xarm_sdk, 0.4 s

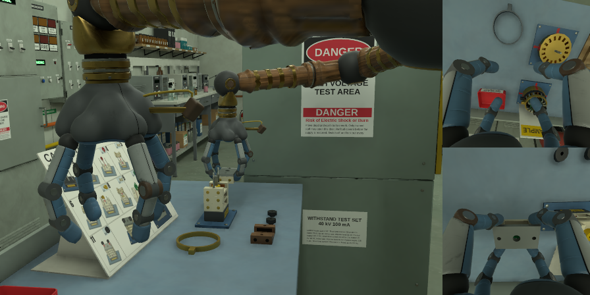R 754 -299 944, 1 0 -100, 54 84 0, 75, tips 0 -47 178, 48 -1 178, -1 47 178, -49 1 178. L 539 541 1079, 0 0 -100, -93 37 0, 99, tips 0 59 179, 60 0 179, 0 -59 179, -59 0 179. Camera 154 1022 1274, 42 -89 -17, -91 -42 -2
right.set_servo_cartesian([753.6, -299.5, 944.1, 179.8, 0.5, 147.5])
right.set_gripper_position(327)
right.move_thumb(0.0, -47.3, 177.8)
right.move_index(47.6, -1.0, 178.2)
right.move_middle(-1.4, 47.4, 177.6)
right.move_ring(-48.7, 1.2, 177.8)
left.set_servo_cartesian([539.0, 540.8, 1079.2, 179.9, -0.1, -112.0])
left.set_gripper_position(431)
left.move_thumb(0.0, 59.2, 179.0)
left.move_index(59.7, 0.0, 178.9)
left.move_middle(0.0, -59.4, 179.0)
left.move_ring(-59.2, 0.0, 178.9)

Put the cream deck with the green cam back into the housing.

right.set_servo_cartesian([746.6, -264.1, 1031.4, 179.8, 0.0, 148.0])
right.set_gripper_position(264)
right.move_thumb(0.0, -39.8, 175.4)
right.move_index(35.1, 0.9, 174.0)
right.move_middle(2.6, 38.4, 174.6)
right.move_ring(-36.7, -2.8, 174.8)
left.set_servo_cartesian([538.9, 540.9, 1079.0, 179.9, -0.1, -112.0])
left.set_gripper_position(433)
left.move_thumb(0.0, 59.5, 179.1)
left.move_index(60.1, 0.0, 179.0)
left.move_middle(0.0, -59.8, 179.0)
left.move_ring(-59.5, 0.0, 179.0)
